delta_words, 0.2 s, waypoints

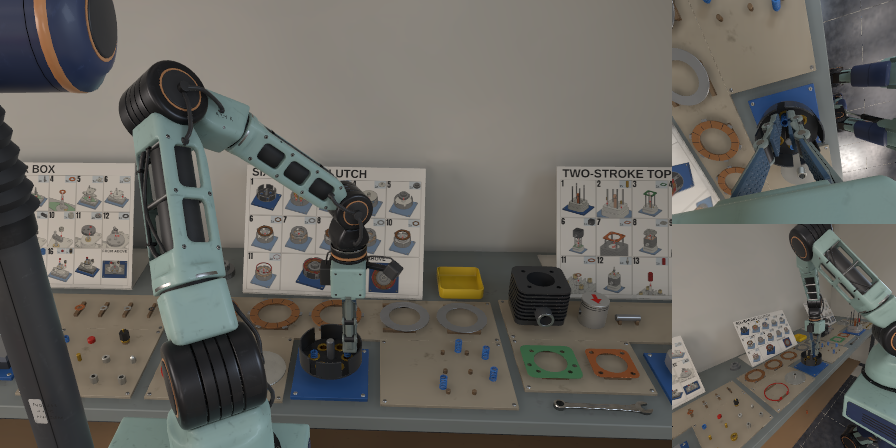R 15 741 943, 0 100 0, -6 0 -100, 13. Base. Camera 824, -1 47 88, 100 2 0

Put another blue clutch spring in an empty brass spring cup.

R down 1 close 5
